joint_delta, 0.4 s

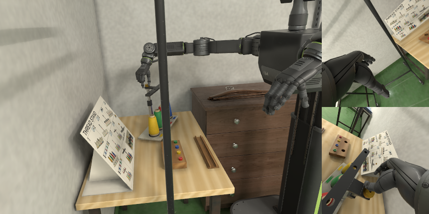R joints 87 41 -84 37 119 -73 -65, 653 -355 273, 0 0 -100, 57 82 0, 17, tips 25 21 103, 13 65 105, 5 36 62, -8 34 55, -18 33 50. L joints 52 118 -40 126 100 -56 20, 369 424 396, 0 0 -100, -100 0 0, 81, tips 13 10 103, 18 -89 104, 3 -90 105, -11 -90 102, -24 -88 86. Torso joints 759. Base. Camera 726 893 605, -11 -93 -35, -99 14 -6

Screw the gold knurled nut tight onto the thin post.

R511573459630518540543506t477494500i500500500m500500499r500500500l500500500 L498498507500500495503500 T498 B500500500
